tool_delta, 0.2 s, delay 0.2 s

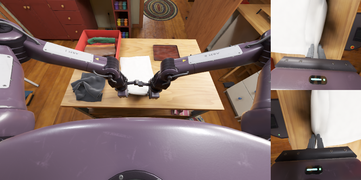R 91 584 280, -14 97 17, 0 -17 99, 7. L -57 585 289, 14 98 17, 0 17 -99, 14. Base. Head 0 63. Camera 604, 0 89 46, 100 0 0

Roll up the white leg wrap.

R500509494528499504497 L501492493472499496497 B500500500 E500500
